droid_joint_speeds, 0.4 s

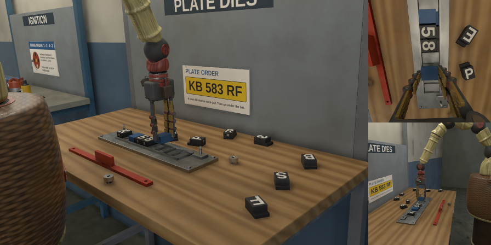R joints -29 34 37 83 0 27 98, 537 278 78, 0 0 -100, 93 36 0, 47. Torso joints 415. Base. Camera 188 -857 440, 34 90 -27, 93 -37 -6

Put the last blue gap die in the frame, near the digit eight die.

[0.01, -0.01, 0.01, 0.00, 0.00, 0.00, -0.01, 0.70, 0.000, 0.000, 0.000, 0.000]
